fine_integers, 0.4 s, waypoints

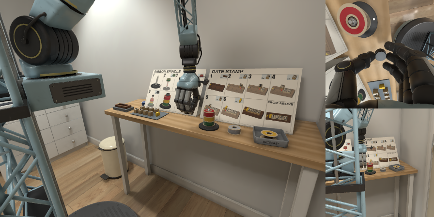R 564 -157 98, -3 -1 -100, -100 0 3, 27, tips 0 -23 175, 30 19 177, 0 27 178, -30 20 177. Base. Camera -13 -654 347, 60 74 -31, 76 -65 -6
56426,-15688,9765,21982,-22010,-262,2666,0,-2334,17484,3034,1927,17720,0,2662,17843,-3034,1961,17711,0,0,0

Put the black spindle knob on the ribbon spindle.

61276,-21980,14198,20751,-23198,-463,1180,0,-1910,17361,3034,1847,17721,0,1804,17636,-3034,1811,17711,-5,-3,-1
